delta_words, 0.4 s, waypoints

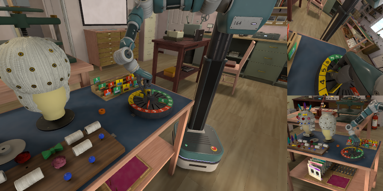R 18 350 679, 5 100 -1, 96 -5 28, 0, tips 15 37 124, 17 49 125, 7 45 63, -10 43 56, -22 41 51. Base. Camera 414, 2 50 87, 100 -4 0

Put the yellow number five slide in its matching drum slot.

R right 1 down 7 tipaway 0t503513495i501493497m500499500r500499500l501499501 B500500500
